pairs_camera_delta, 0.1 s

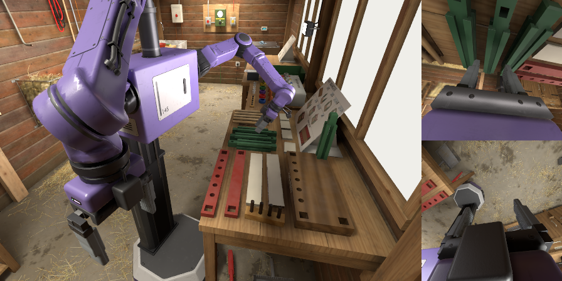R -139 142 362, 2 85 53, -48 47 -74, 94. L 245 -68 1135, -48 69 54, -19 52 -83, 52. Base. Camera 638, -2 -85 -53

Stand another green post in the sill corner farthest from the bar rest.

R: position x=+0 y=+0 z=+0 | L: position x=-11 y=+28 z=+20 rotation rx=+0.2 ry=-0.6 rz=+0.1 | base forward=+0 left=+0 turn_left=+0.0
